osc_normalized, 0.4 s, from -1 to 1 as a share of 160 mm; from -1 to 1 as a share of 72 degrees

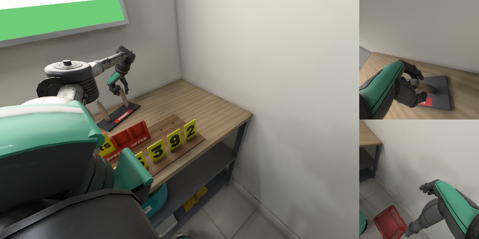R 249 -292 387, 0 0 -100, 99 17 0, 96, tips 15 -12 123, 21 106 124, 4 106 125, -13 107 122, -28 104 102. L 312 811 117, 2 0 -100, 70 -72 2, 31, tips 15 -24 124, 24 -69 125, 7 -70 126, -10 -40 66, -22 -39 60. Base. Head 48 36. Camera 116 65 478, 46 60 -65, 74 -67 -10

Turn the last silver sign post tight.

[0.000, 0.000, 0.000, 0.000, 0.000, 0.000, -1.00, 0.000, 0.000, 0.000, 0.000, 0.000, 0.000, 0.000, 0.000, 0.000, 0.000, 0.000, 0.000, 0.000, 0.000, 0.000, 0.002, -0.006, -0.006, 0.001, -0.003, 0.056, 0.35, 0.000, 0.000, 0.000, 0.000, 0.000, 0.000, 0.000, 0.000, 0.000, 0.000, 0.000, 0.000, 0.000, 0.000, 0.000, 0.000, 0.000, 0.000, 0.000, 0.000]
